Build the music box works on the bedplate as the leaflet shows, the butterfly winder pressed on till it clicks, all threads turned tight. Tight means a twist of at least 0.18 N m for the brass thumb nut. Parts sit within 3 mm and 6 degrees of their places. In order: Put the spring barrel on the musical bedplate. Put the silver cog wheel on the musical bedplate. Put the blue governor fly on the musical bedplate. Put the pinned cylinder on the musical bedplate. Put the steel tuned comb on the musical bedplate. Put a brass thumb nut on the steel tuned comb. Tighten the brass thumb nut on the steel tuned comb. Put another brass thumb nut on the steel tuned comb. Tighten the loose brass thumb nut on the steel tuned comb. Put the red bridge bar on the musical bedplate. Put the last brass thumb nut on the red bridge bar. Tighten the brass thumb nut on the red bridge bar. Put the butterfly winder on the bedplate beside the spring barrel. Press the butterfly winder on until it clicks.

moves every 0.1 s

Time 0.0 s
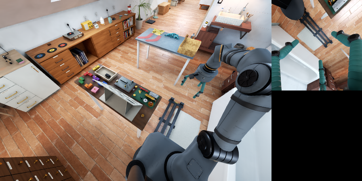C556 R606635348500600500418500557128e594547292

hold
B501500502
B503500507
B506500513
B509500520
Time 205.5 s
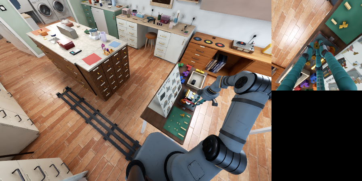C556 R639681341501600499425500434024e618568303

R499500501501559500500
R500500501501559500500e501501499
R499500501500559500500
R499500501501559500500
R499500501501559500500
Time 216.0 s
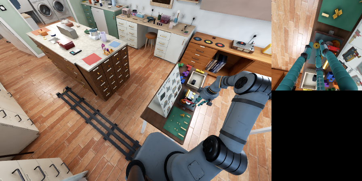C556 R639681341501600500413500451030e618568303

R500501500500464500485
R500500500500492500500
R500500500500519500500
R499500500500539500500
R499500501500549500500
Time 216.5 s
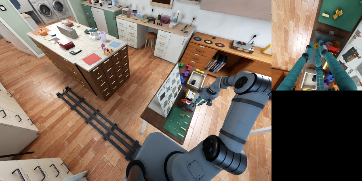C556 R639682341501600499405501468024e618568303

R499500501500553500500
R499500501501554500500
R499500501501554500500
R499500501501554500500
R499500501501554500500
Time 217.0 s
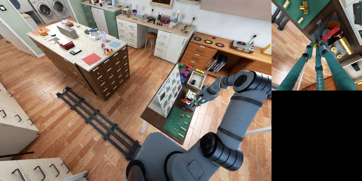C556 R639682341500600499422501562023e617567304

R499500501501553500500
R499500501501553499500
R499500501500552499500
R499500501500545500500e500500499
R499500501500537500500
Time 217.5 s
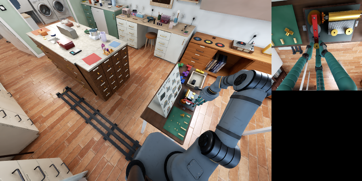C556 R639682341500600499501501600023e617567305

R499500501501532500500
R499500501501530500500
R499500501500529500500
R499500501500530500500
R499500501500530500500
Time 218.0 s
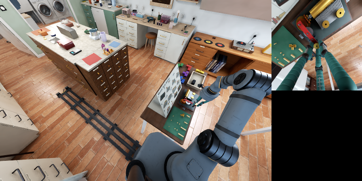C556 R639682341500600500553500585023e617566306

R500500500500495500500
hold
hold
hold
hold
R500500500500506500500
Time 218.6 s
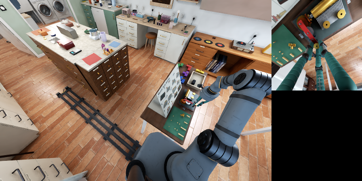C556 R639682341500600499545500589023e617566305

R500500500500513500500
R500500500500516500500
R500500500500515500500
R500500500500510500500
R500500500500505500500
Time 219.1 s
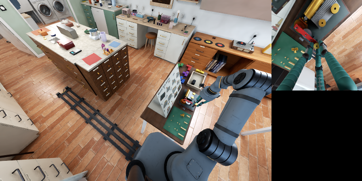C556 R639682341500600499563500578023e617566306

hold
hold
R500500500500501500510
hold
hold
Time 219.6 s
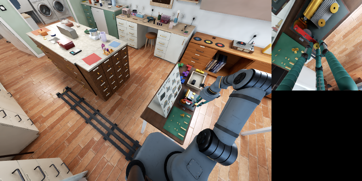C556 R639682341500600499564500577031e617566306

hold
R500499500
R499494500
R498489499499500500494
R492488495497501499500
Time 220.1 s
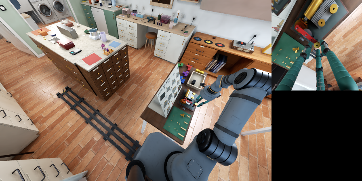C556 R638679341500600499564501576033e616565305

R484492490494502498489
R475499484490502497500
R468506480486502496500
R463512478484503495500
R461516476483503495500
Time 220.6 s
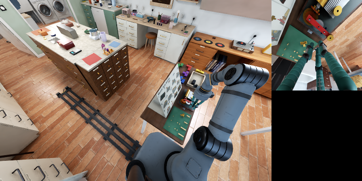C556 R625680332506598480568511572022e605563311

R464518476485503496500
R471518479488503496500
R480515483491502497500
R487512488494501499500
R492508493497501500500
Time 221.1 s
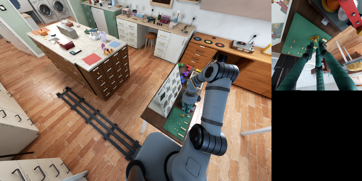C556 R611688322511591460572521566022e596570322

R496504497499500500500
hold
R500500500
hold
hold
R502507495498499499500
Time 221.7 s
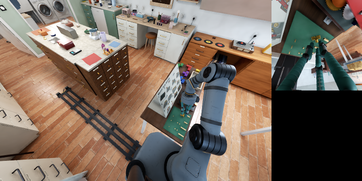C556 R610690321511591459572521566022e595571323

R504513490496498499500
R504515491
R503513493
R502509495
R501504497
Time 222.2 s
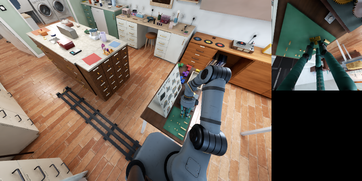C556 R611696317512589456571523566022e596577325

hold
hold
hold
R500500500500500500489
hold
hold
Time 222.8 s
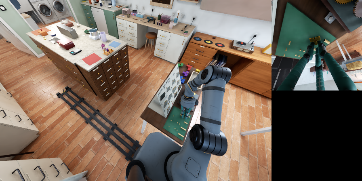C556 R612696317512589456571523566018e597577325

hold
hold
R500500500500500500493
R500500500500500500504
hold
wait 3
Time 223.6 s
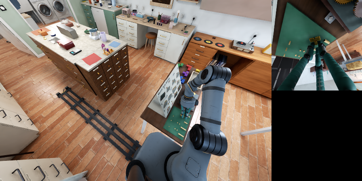C556 R612696317512589456571523566016e597577325

R499495500
R499490499501502499500
R498487495504508498500
R497487490507516497500
R496489485510525497500
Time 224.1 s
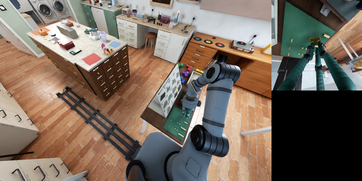C556 R610691314509592462582515555016e597570320

R495493480512531496500
R494496478514536497500
R494499477514539498500
R495503479512537500500
R495506482510532501500
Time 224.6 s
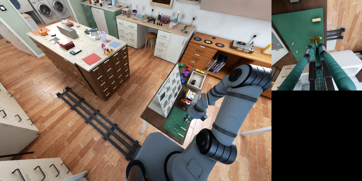C556 R607690303495599484600505495016e606560306

R497507487507524501500e516501484
R499506490504517501500e511505481
R499504493502510501500
R499502497502505501500
hold
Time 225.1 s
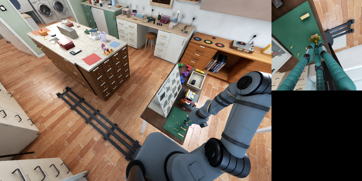C556 R606693298491599492596507473016e611561298

R499501501500501500500
R500500501
hold
hold
hold
R501504500
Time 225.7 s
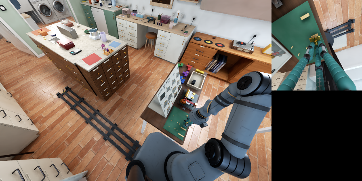C556 R606693299491599492596506472016e611561298

R501509500
R501510500501500501500
R500507500
R500503500
hold
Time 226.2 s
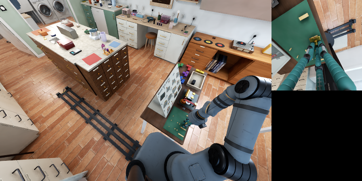C556 R607697299490599493596507473016e612565297

hold
hold
hold
R500500500500500500510
R500500500500500500506
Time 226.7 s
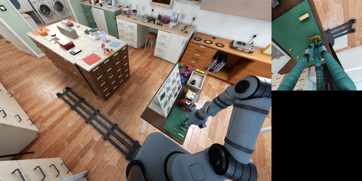C556 R607697299490599493596507473021e612565297

hold
hold
R500498500
R500494500
R500490501499497501509
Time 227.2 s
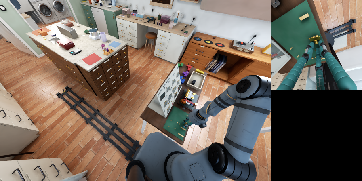C556 R607695299490599493596508473023e612564297

R501487502499491503500
R501487502498482506515
R502489502498474510500
R504491503498467513509
R506494504499463516500
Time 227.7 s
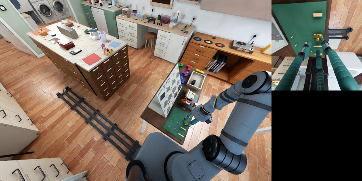C556 R608689300479596483596524516044e615561298

R507496506500460518510
R507498507502460520500
R506499507504460522506
R506499506505461524500
R507500506507462525500
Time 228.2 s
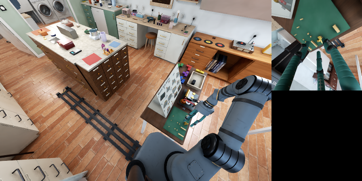C556 R612688304461585465544551574054e624572304

R507500507508464526500
R506501507509466526500
R505503506509469526500
R503504504509475523500
R502505503507482517500
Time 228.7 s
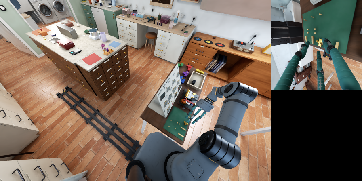C556 R615689306448571452476542588054e630591310

R501504501505488511500
R500502501503493506500
hold
hold
R500500500500500500500
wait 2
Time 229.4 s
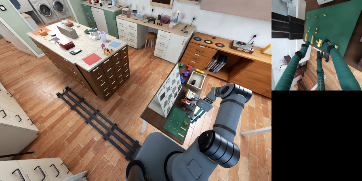C556 R615690307447568450465536586054e630596312

R496506496499498502500
R492511492499497504500
R491512492
R493509493500499501500
R495505495
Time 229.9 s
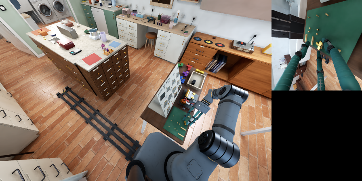C556 R612694304446566447461536585054e630600312

R497503498
hold
hold
R500500499500500500490
R500500499500500500490
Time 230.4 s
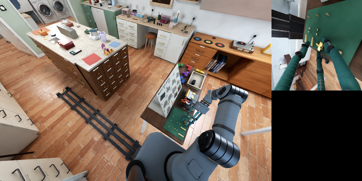C556 R611695303446566447460536585051e630600313

R500500500500500500460
R500500500500500500460
R500500500500500500490
R500500500500500500490
R501500500500500500490
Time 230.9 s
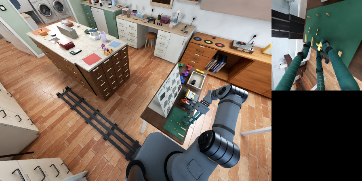C556 R611695303446566447460536585044e630600313

hold
R500500500
hold
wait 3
R500495500
R500489502499501498500
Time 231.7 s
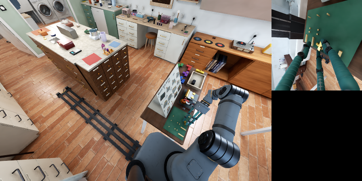C556 R611694303447566447461536585044e630599312

R500484508498503493500
R500481514496505488500
R500481523495508480500
R501483530494512472500
R501485535494516466500
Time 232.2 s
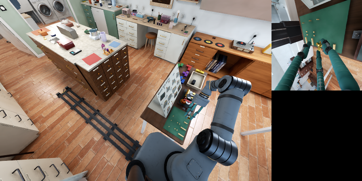C556 R612684315465578449491552585044e620586315

R501488537496519463500
R501490538498521462500
R502490539501522461500
R503490539505523461500
R504491539508524462500e464494508
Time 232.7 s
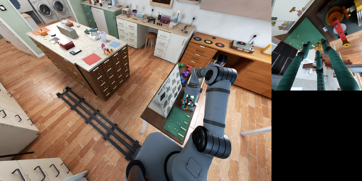C556 R613679335506590457557532575044e600575322

R504491539511524464500
R505491537513522466500
R505493536514519471500
R504497530512515478500
R504500522508510485500
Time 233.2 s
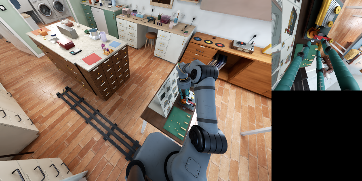C556 R615675353539586468584480551044e584577328

R504502515505506491500
R503502509503503496500
R502501505
hold
hold
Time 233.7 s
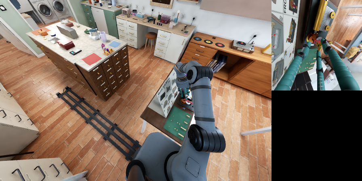C556 R616676357543585470584474547044e582581330

R499500499500500499500
hold
R500500500
hold
hold
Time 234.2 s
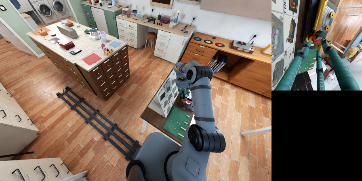C556 R616676357544585470584473547044e582581330

hold
hold
R500502499499500500500
R501505499498501500500
R501506499
R501505500
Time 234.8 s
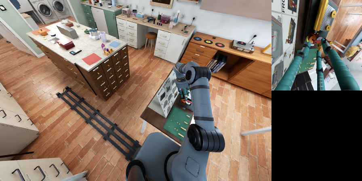C556 R616678356543584468585474546044e582583331

R501505500500500500500
R500505500
R500505500
R500505500
R500504500
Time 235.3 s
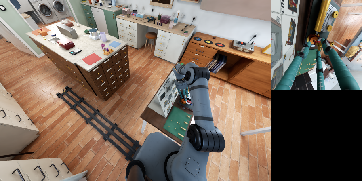C556 R616680357544584468585474546044e582584332

hold
R500500500
hold
hold
hold
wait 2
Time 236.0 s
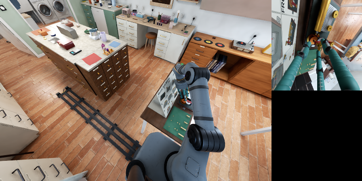C556 R616680357543584468585474546044e582584332

R500500500500500500510
R500500500500500500509
hold
hold
R501500500502500504500
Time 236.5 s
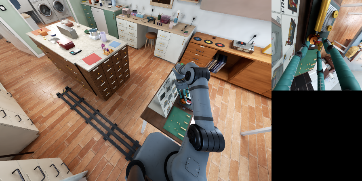C556 R616680356543584468585474546053e582584332

R504499498506500509500
R506497496510500514500
R506497495512500516500
R505497496513500516500
R504498497512500516500
